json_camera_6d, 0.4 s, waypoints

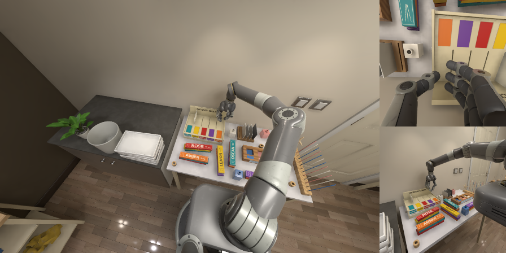R 273 -73 1036, -4 60 80, -97 -20 10, 12, tips 0 -18 176, 30 16 178, 0 16 178, -30 16 178. Base. Camera 950, 0 -61 -79
{"arm": {"position": [0.273, -0.073, 1.036], "rotation": [-0.221, 0.773, -0.595, -0.974, -0.203, 0.099], "gripper": 0.012, "thumb": [0.000, -0.018, 0.176], "index": [0.030, 0.016, 0.178], "middle": [0.000, 0.016, 0.178], "ring": [-0.030, 0.016, 0.178]}, "base": [0.000, 0.000, 0.000]}

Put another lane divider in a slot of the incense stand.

{"arm": {"position": [0.416, -0.041, 1.020], "rotation": [-0.228, 0.771, -0.594, -0.974, -0.185, 0.134], "gripper": 0.012, "thumb": [0.000, -0.019, 0.176], "index": [0.030, 0.017, 0.178], "middle": [0.000, 0.016, 0.178], "ring": [-0.030, 0.016, 0.178]}, "base": [0.000, 0.000, -0.001]}
